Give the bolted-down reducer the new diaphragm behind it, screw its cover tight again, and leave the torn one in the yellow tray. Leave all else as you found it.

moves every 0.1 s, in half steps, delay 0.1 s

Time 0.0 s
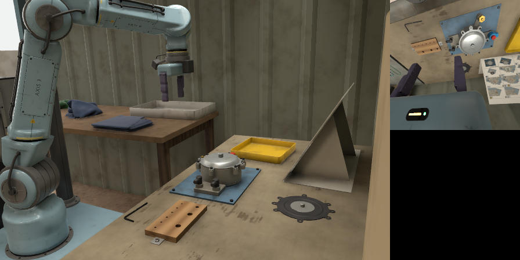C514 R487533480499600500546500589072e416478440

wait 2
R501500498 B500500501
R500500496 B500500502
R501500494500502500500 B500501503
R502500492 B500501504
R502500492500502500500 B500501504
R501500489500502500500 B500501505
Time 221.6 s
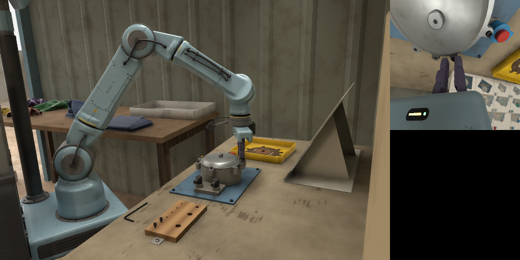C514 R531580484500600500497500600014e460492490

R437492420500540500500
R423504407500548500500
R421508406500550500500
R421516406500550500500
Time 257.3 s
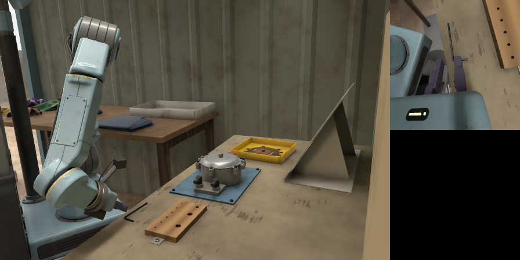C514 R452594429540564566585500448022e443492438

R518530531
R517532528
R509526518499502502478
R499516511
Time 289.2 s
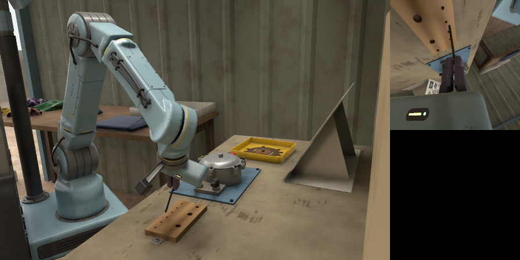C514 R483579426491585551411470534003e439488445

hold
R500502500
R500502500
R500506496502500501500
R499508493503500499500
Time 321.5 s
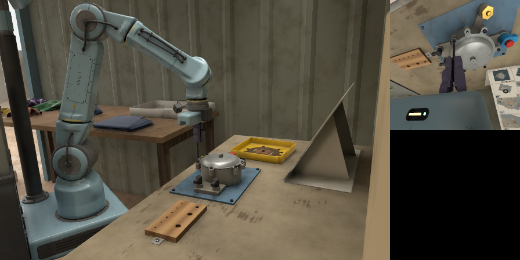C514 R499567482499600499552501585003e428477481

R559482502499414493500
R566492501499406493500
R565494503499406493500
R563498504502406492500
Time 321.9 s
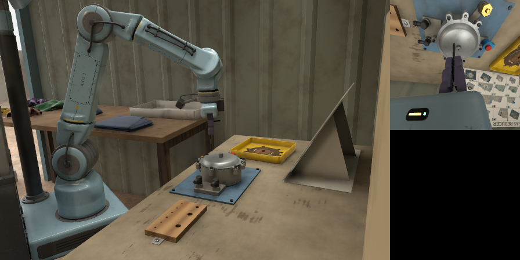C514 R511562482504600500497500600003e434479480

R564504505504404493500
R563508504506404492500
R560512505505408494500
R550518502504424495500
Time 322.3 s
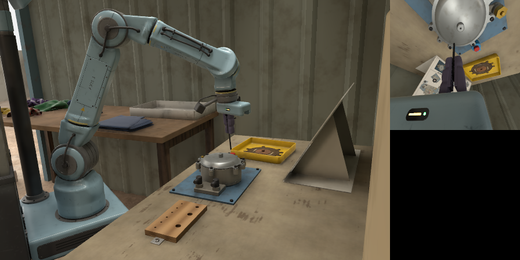C514 R525562483507600507432500573003e444483477

R534528503504448497500
R517522502504472497500
R507510499503490499500
hold
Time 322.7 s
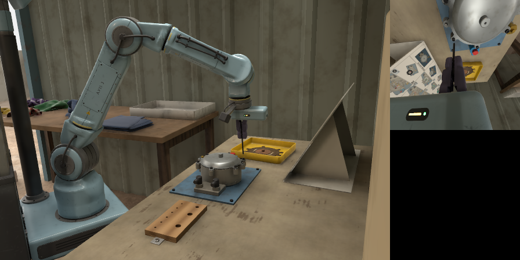C514 R533567483506599512408500539003e453488473

hold
R497508501
R497514501
R499514502
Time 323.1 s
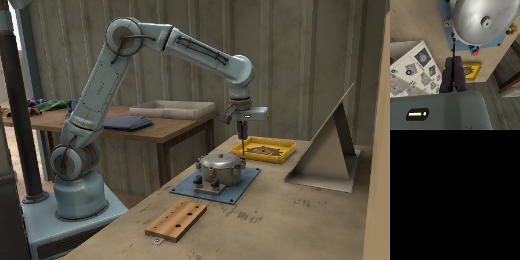C514 R533568483506599513407500538003e454488472

R500510500
R497506496500504500500
R497504492500510500500
R498504495501520503500
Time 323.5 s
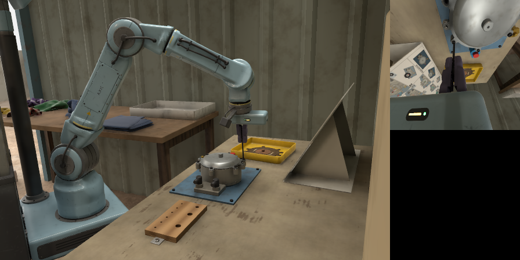C514 R532570483506599513408500539003e454488472

R500504496501532507500
R500504496501538507500
R499504497501538507500
R499504497501538507500
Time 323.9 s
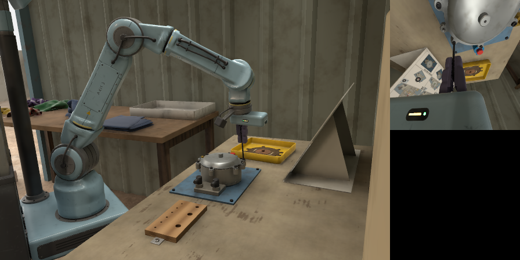C514 R532570483506599514418497557003e454488473

R499504497500538509500
R499502497501538507500
R499502497501536507500
R499500497501536507500
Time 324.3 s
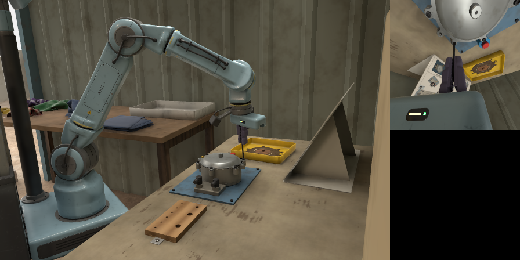C514 R533571482506599514438493578003e454488475

R499500497501538507500
R499500497501538507500
R499500497501538507500
R501500498499538506500
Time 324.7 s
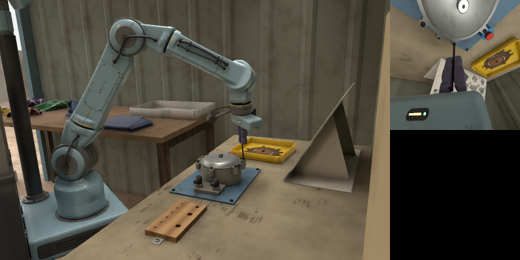C514 R533571482505599514462489592003e455488477

R501500498496538507500
R502502501493542510500
R503502504490544511500
R503502504488544510500
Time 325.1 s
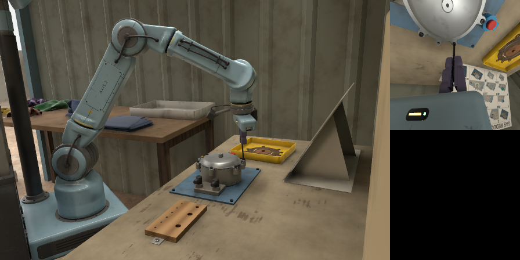C514 R533571483503599511492489599003e456489480

R502504505488546507500
R503504504488546505500e509506518
R503502504491544505500
R502502501496548503500
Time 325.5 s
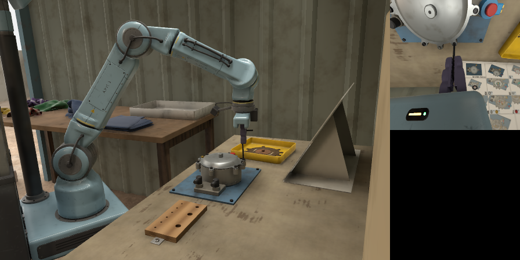C514 R534571484500600502527499596003e458490485

R500502500500554500500
R501502498500556500500
R501502498500554500500
R499502497500554500500
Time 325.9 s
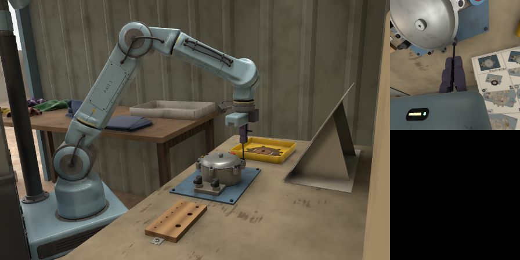C514 R534571484499600500562500578003e458491488

R499502497500554500500
R499502497500554500500
R498502499500554500500
R498502499499554502500
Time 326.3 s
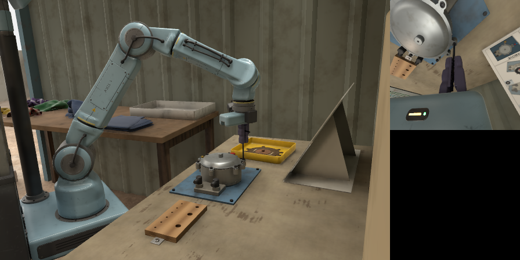C514 R534571483499600501589500546003e458491490

R498502499499554502500
R498502499500556500500
R498502499500554500500
R498502499499540502500
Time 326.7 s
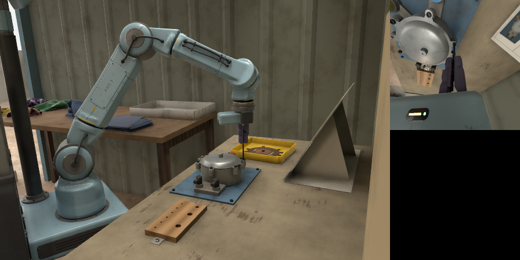C514 R534571483500600502600500502003e458491494

R498502499499526502500
R498502499500522500500
R498502499500520500500
R498502499499520502500
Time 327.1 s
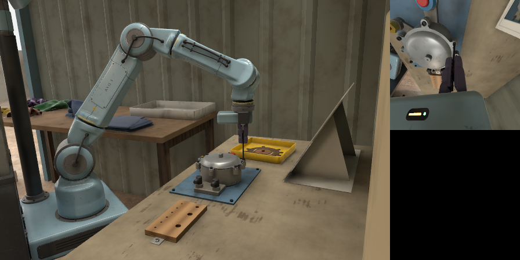C514 R534571483500600502599500484003e458491495

R497502501499520502500
R497502501500520500500
R500500500500496500500
hold
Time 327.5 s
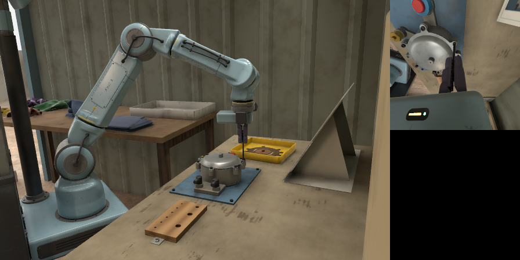C514 R533571483501600502595500470003e458492496

hold
hold
hold
R500498500500496500500
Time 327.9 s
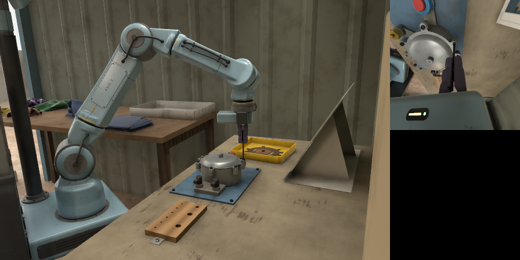C514 R534571483500600502597500475003e458492496

R500496500500494500500
R500492500500494500500
R497486501500492500500
R494476504499480502500
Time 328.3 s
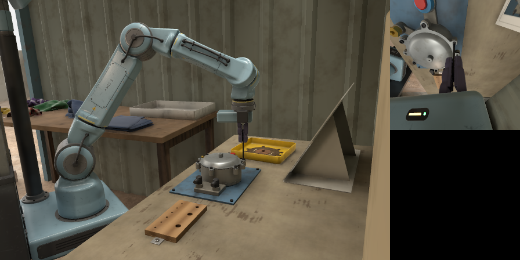C514 R533569483500600502598500480003e457491495

R488466505497464501500
R478474509497436501500
R470486512496412500500
R468494516496404498500
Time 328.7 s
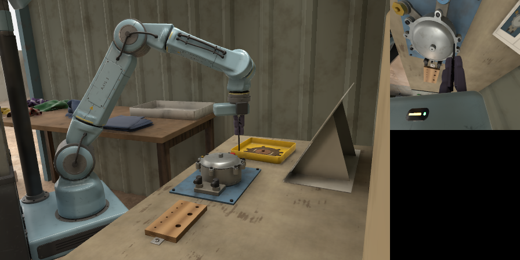C514 R529564485500600500596500527003e452487493

R468496516496402498500
R468500516495400497500
R468500516495402496500
R467500517497400496500
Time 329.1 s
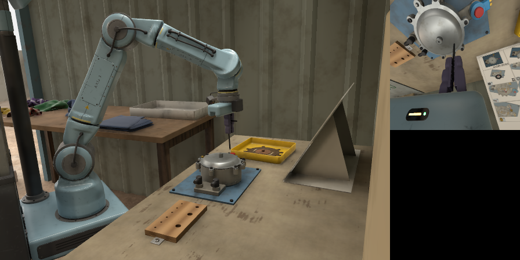C514 R522564488503600498552500585003e444483489

R467498517497400496500
R469500518500400496500
R467500517500400496500
R469500518502404496500
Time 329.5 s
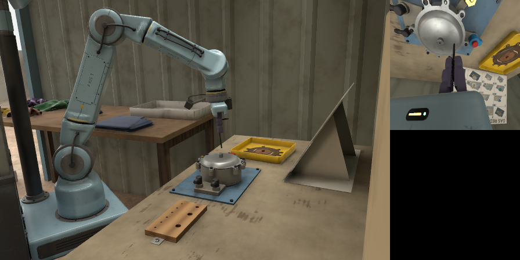C514 R516564492507600501488500599003e438481486

R469500518503406495500
R468502516503406495500
R468504516504408497500
R473514514503426499500
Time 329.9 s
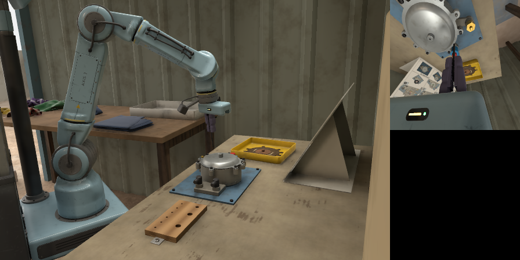C514 R508564496508599508425500566003e432478483

R482520509503448499500
R490516506503472499500
hold
R500500500500498500500
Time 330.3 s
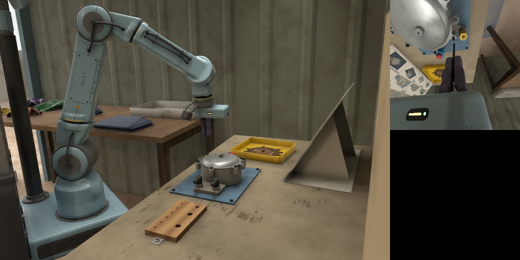C514 R505567498505599512408500538003e431478482

hold
hold
R499510497
R498518495
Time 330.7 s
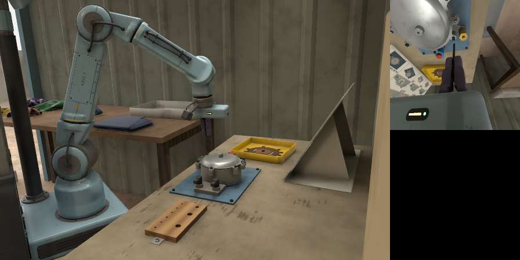C514 R505567498505599512407500538003e431478482

R498516495
R499510497
R498506495500504500500
R497506492499510502500
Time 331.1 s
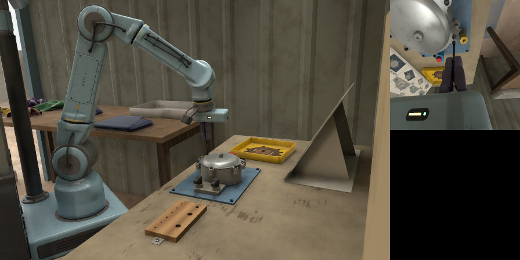C514 R505570497505599512408500539003e432478482

R498506495500522504500
R500504496502532505500
R499504497501536507500
R499504497499538506500
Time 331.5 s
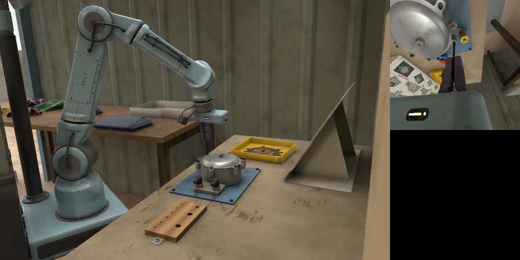C514 R505570496505599514418496557003e432478482

R499504497499538506500
R500504496501538507500
R500504496500538509500
R499504497498538508500
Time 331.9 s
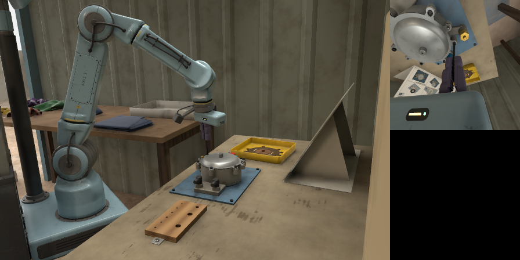C514 R505570496505599514435492576003e432478483

R499504497499538506500
R499504497501538507500
R500504496501538507500
R500504496500538509500
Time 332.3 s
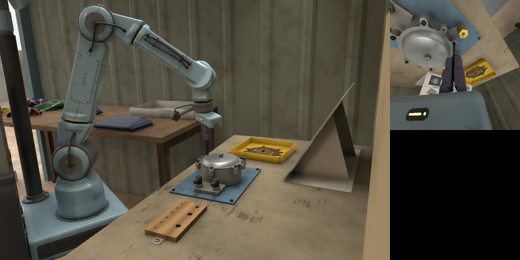C514 R505570496504599515462488592003e432479483

R501504498498540508500
R501504498496538509500
R502506501491540509500
R503506504488544510500
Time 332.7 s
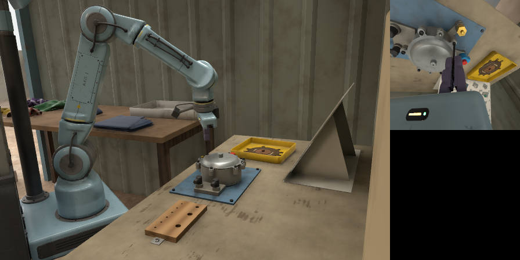C514 R505570496503599513488488598003e433479484

R503506504488546510500
R505508504489546508500
R503508504488546507500
R503508504488548505500
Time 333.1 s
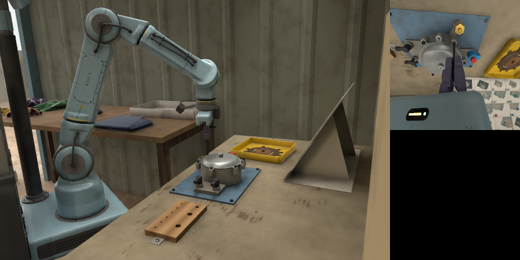C514 R506570497499600504522496597003e435480487

R502508501495550502500
R502508501499554502500
R501508498500556500500
R501508498500556500500
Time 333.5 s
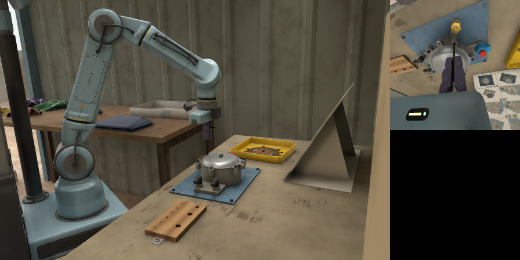C514 R506570497498600502562500579003e436480490

R501508498500556500500
R501508498500556500500
R500508500500556500500
R501508498500554500500
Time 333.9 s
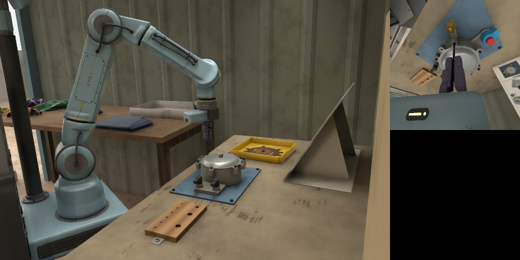C514 R506570497499600502586500551003e436480491

R500508500500556500500
R498508499500556500500
R498508499500556500500
R498508499500556500500
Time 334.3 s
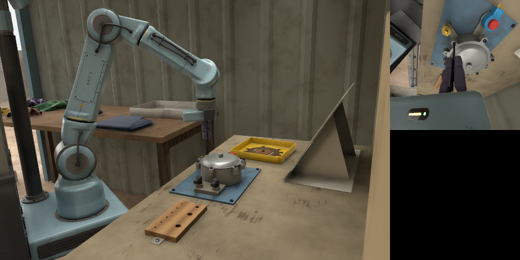C514 R506570497500600503599500512003e435480492

R498508499500554500500
R498508499500556500500
R498506499500556500500
R498504499499556502500
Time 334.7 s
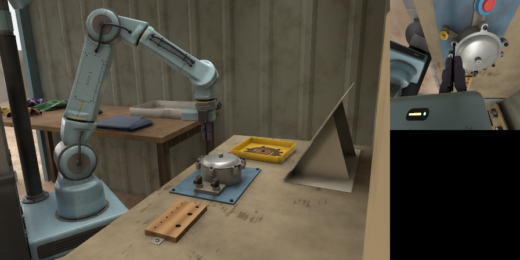C514 R506571497501600503596500470003e434480493

R498504499499556502500
R498504499500556500500
R498504499500558500500
R499504502500552500500
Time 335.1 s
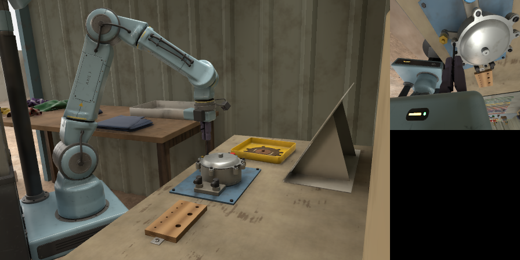C514 R505571497502600502572500431003e433480495

R500504500500534500500
R500504500
hold
hold
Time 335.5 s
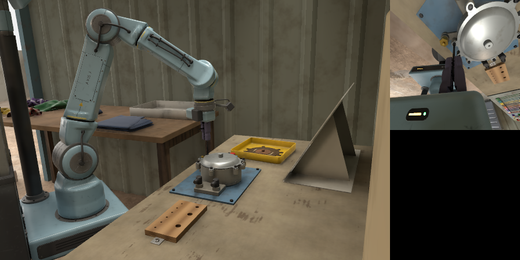C514 R505571497502600502562500421003e433480496

R500500500497490501500
R500496500497480501500
R500492500500484500500
R501484498500488500500
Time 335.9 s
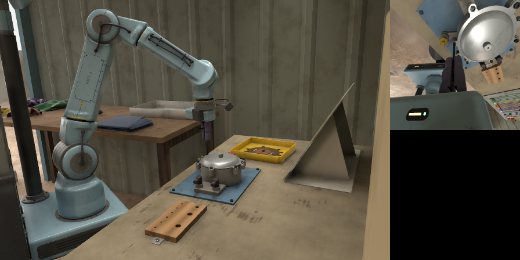C514 R505570497502600501568500427003e433480496

R504474493499476502500
R508466488499458502500
R511472481497436501500
R514484476497418501500
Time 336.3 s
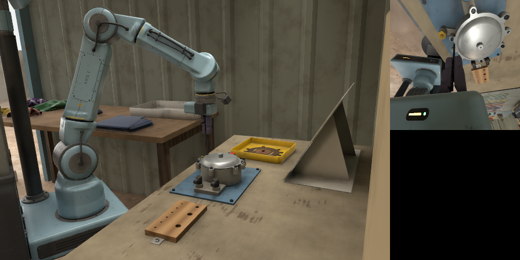C514 R507564494501600501588500453003e432479493

R519492471496410503500
R519494471495406502500
R519494471496404500500
R517494470496404498500
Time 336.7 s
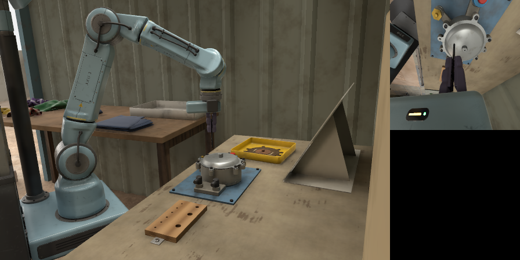C514 R510562489500600499599500512003e435480491

R519496471496406498500
R518496473496406498500
R518498473496404498500
R518500473497406496500
